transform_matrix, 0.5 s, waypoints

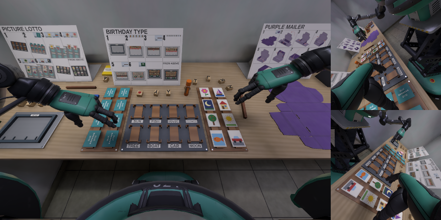R 397 -333 170, 1 0 -100, 0 100 0, 96, tips 15 -12 123, 23 106 124, 6 106 125, -10 40 66, -21 39 59. L 306 238 150, -2 -1 -100, -4 100 -1, 96, tips 15 12 123, 24 -105 124, 6 -106 125, -10 -40 66, -21 -39 60. Base. Head 0 48. Camera 127 0 493, 57 0 -82, 0 -100 0
right matrix: -1.000 0.003 0.010 0.397 0.003 1.000 0.001 -0.333 -0.010 0.001 -1.000 0.170; gripper: 0.096; thumb: 0.015 -0.012 0.123; index: 0.023 0.106 0.124; middle: 0.006 0.106 0.125; ring: -0.010 0.040 0.066; little: -0.021 0.039 0.059
left matrix: -0.999 -0.040 -0.020 0.306 -0.039 0.999 -0.012 0.238 0.021 -0.011 -1.000 0.150; gripper: 0.096; thumb: 0.015 0.012 0.123; index: 0.024 -0.105 0.124; middle: 0.006 -0.106 0.125; ring: -0.010 -0.040 0.066; little: -0.021 -0.039 0.060
base: 0.000 0.000 0.000
head: 0.001 0.846

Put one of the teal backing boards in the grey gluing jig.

right matrix: -1.000 0.003 0.010 0.397 0.003 1.000 0.000 -0.334 -0.010 0.000 -1.000 0.170; middle: 0.005 0.106 0.125; ring: -0.010 0.040 0.067
left matrix: -1.000 -0.002 -0.007 0.298 -0.002 1.000 -0.013 0.242 0.007 -0.013 -1.000 0.146; index: 0.023 -0.106 0.124; ring: -0.010 -0.040 0.067
head: 0.001 0.844
